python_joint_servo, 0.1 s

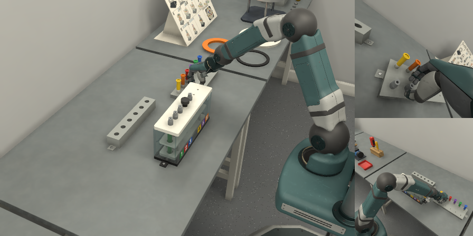R joints 23 27 107 5 0, 615 -214 43, 6 -3 -100, 92 -38 7, 25, tips 15 27 124, 24 67 125, 7 67 125. Torso joints 472. Base. Camera 24 1015 938, 38 -69 -62, -87 -49 2
arm.servo_j([0.394, 0.467, 1.871, 0.091, -0.002])
arm.gripper.move(0.025)
arm.move_thumb(0.015, 0.027, 0.124)
arm.move_index(0.024, 0.067, 0.125)
arm.move_middle(0.007, 0.067, 0.125)
torso.move(0.472)
base.move(0.000, 0.000, 0.000)

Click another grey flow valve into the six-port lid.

arm.servo_j([0.394, 0.468, 1.870, 0.091, -0.002])
arm.gripper.move(0.019)
arm.move_thumb(0.015, 0.032, 0.124)
arm.move_index(0.024, 0.062, 0.125)
arm.move_middle(0.007, 0.062, 0.125)
base.move(0.000, 0.000, -0.001)
